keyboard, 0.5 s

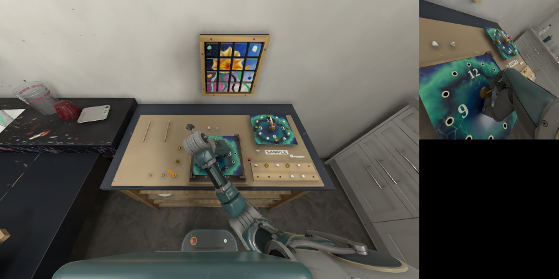R 37 597 344, 0 100 1, 87 -1 50, 11, tips 16 29 106, 18 65 108, 6 45 62, -10 43 56, -22 42 51. Base. Head 0 54. Camera 1455, 0 81 59, 100 0 0

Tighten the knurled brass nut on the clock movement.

> d3 r1 x11
